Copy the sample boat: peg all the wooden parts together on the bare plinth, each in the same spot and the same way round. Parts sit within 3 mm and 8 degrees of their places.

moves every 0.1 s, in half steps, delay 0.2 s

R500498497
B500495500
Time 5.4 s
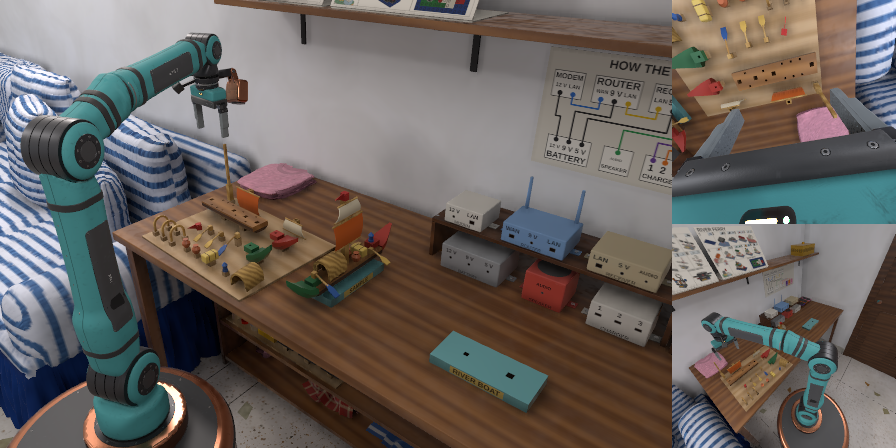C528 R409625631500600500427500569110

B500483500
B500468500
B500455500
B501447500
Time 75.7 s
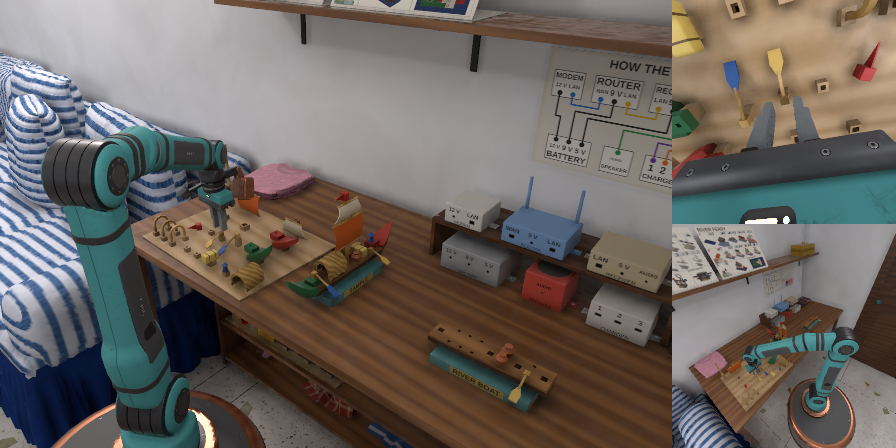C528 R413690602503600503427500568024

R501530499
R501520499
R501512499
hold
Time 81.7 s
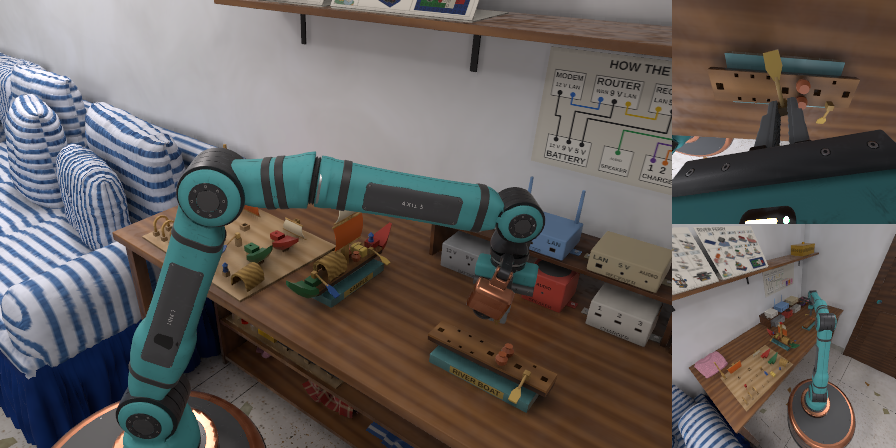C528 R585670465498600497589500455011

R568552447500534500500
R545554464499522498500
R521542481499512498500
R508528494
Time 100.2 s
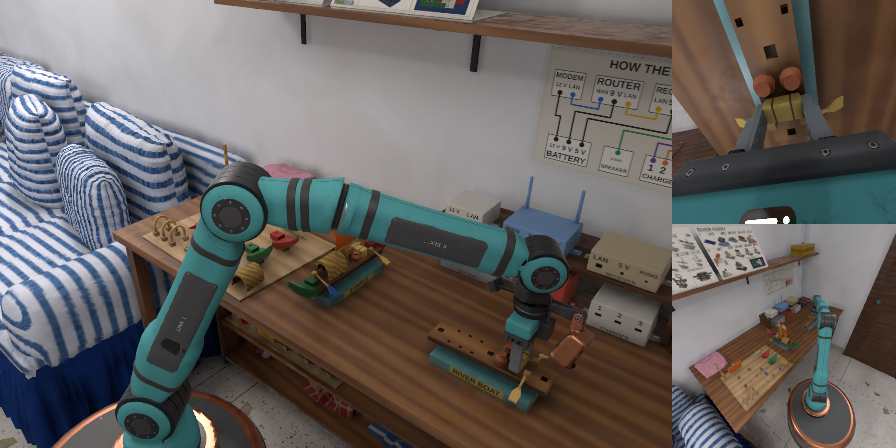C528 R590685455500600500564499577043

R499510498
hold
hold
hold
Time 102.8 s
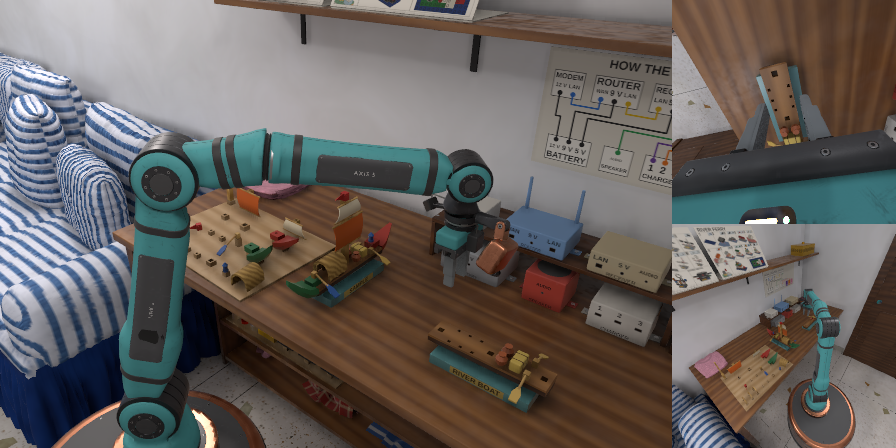C528 R557653489501600501565499576040

R407426591
R407428592
R404434594
R403440596
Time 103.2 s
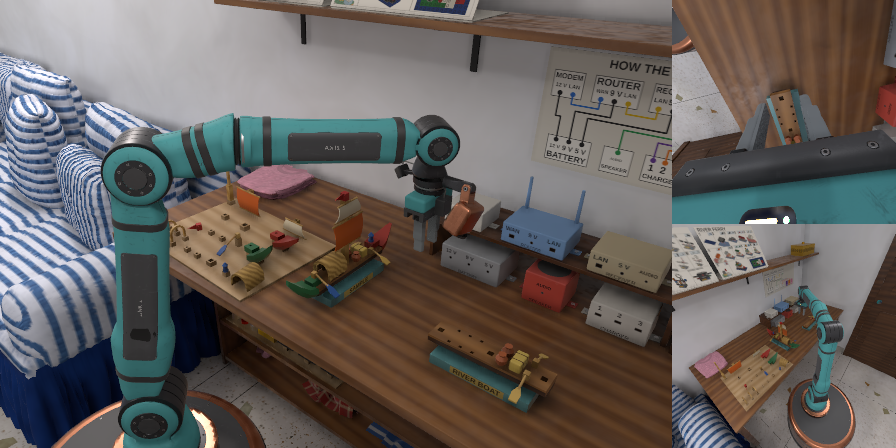C528 R543641504501600501566499575040

R400450598500502500500
R399460600
R397470601
R396480603
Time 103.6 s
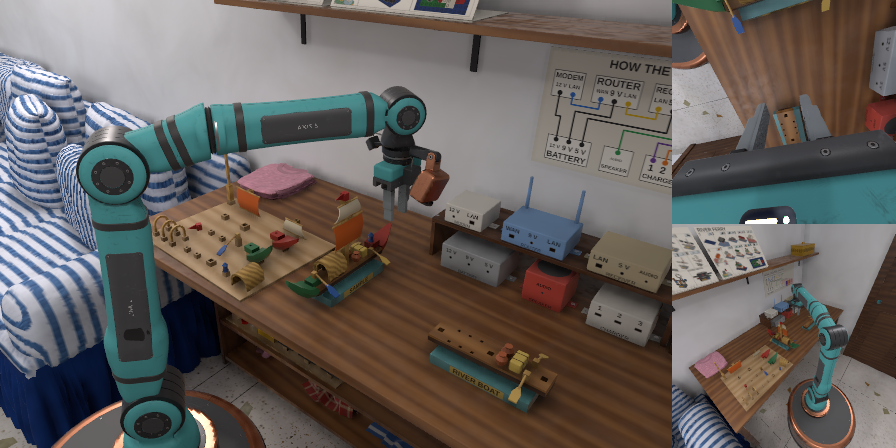C528 R528632519501600500566499575040

R395492605501502501500
R395504605
R397514604
R397522601
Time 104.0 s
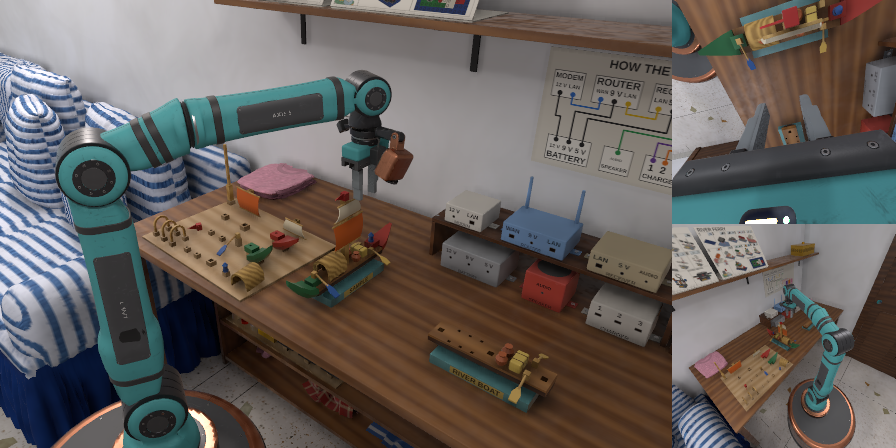C528 R512629536501600500567500574040

R398532601
R399540600
R401548599
R402552597501502501500
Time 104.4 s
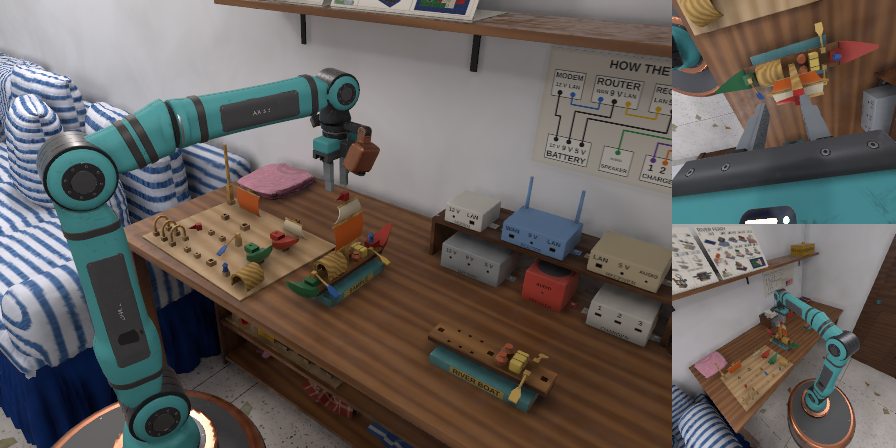C528 R496633552501600500567500574040

R404556596
R405562595
R409568593
R410574591
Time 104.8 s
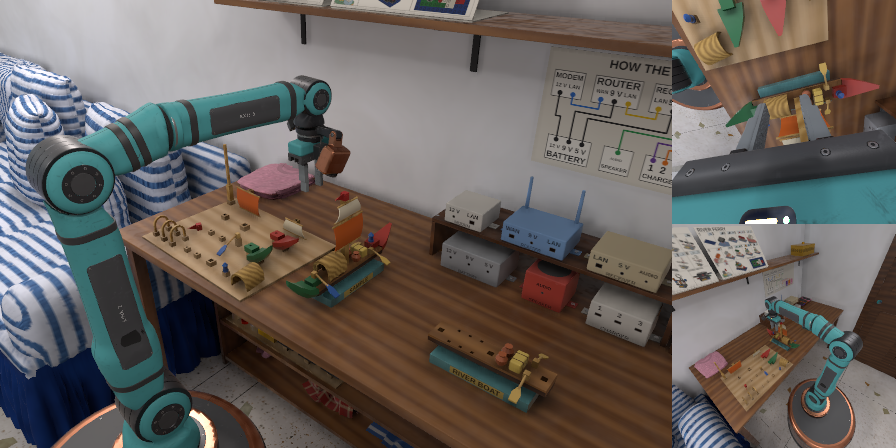C528 R480641568500600500568500573040

R413582586
R419590581
R429604571501502501500
R441614560
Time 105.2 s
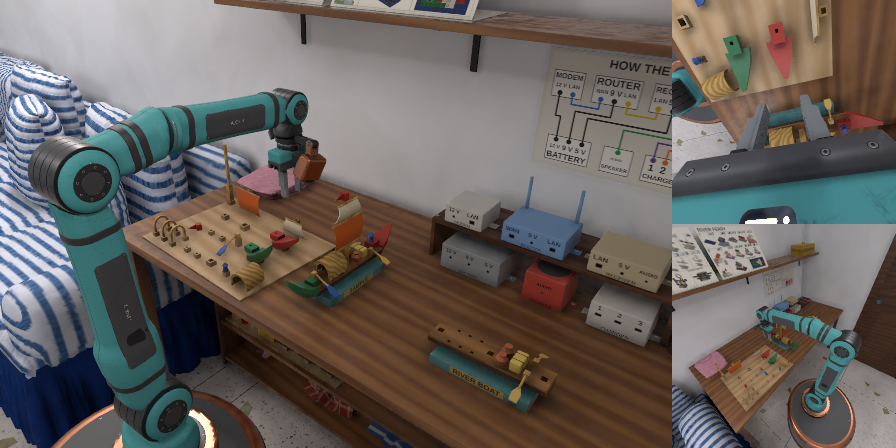C528 R466654582500600500568500573040

R457618542
R471612527
R483594514
R491574508
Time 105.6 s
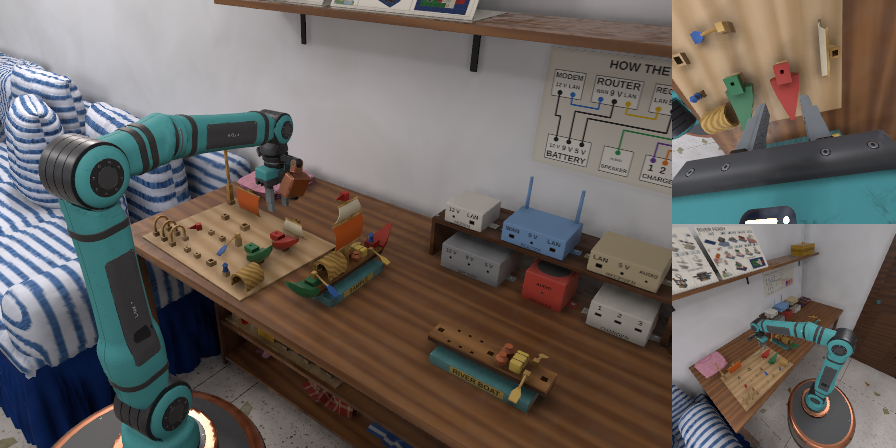C528 R457672591500600500569500573040

R497552503
R497534500
R499518499
hold
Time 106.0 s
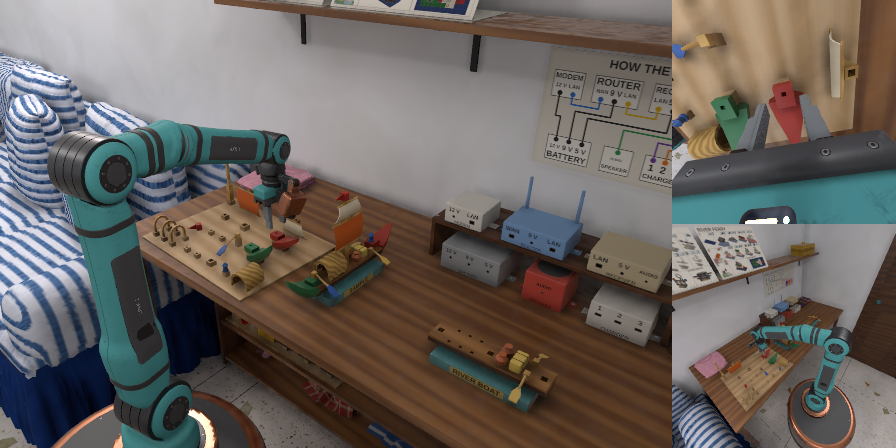C528 R456684593500600500569500573040

hold
hold
hold
hold
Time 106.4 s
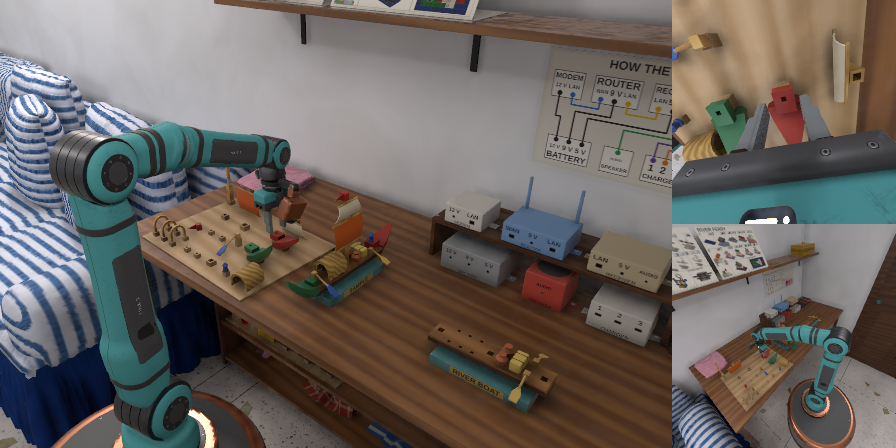C528 R456685593500600500569500573040

hold
R500498497
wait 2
R500512497
R500526497
R501534499
R499530499
R499522499
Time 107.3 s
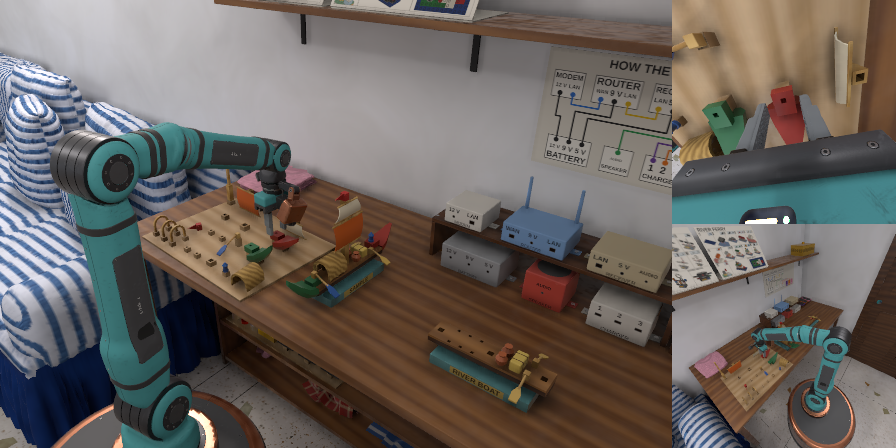C528 R456689593500600500569500573040

R499514499
hold
hold
hold
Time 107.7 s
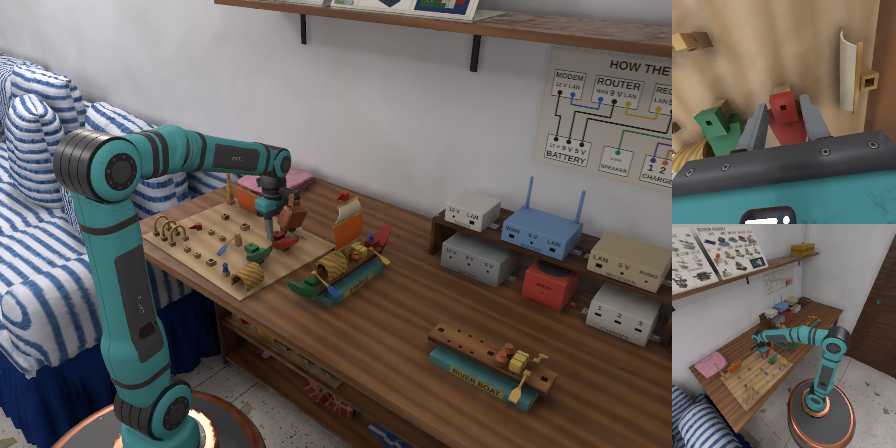C528 R456692593500600500569500573040

R499498499500500500460
hold
hold
hold
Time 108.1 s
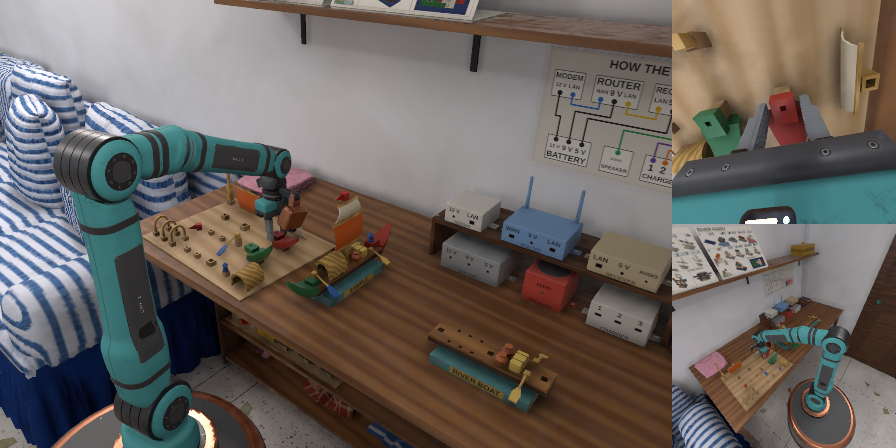C528 R456692593500600500569500573028

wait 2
R499482499
R499464499
R500438497
R502418496
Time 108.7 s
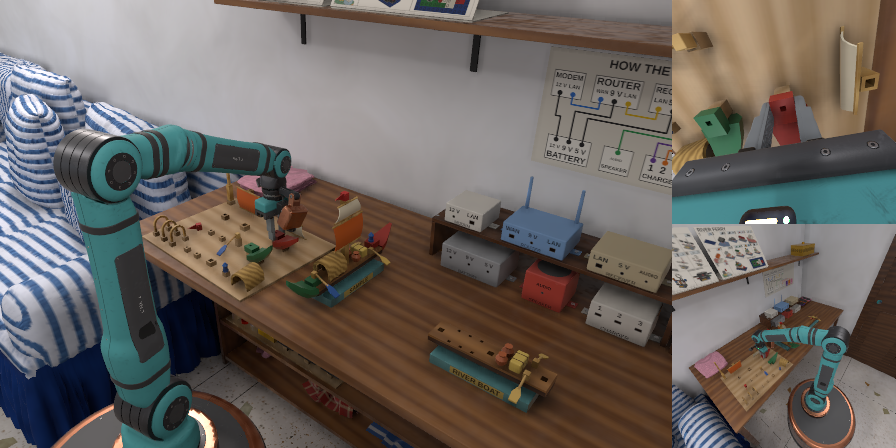C528 R456690593500600500569500573028

R504394493
R507372490
R513360485
R518356481
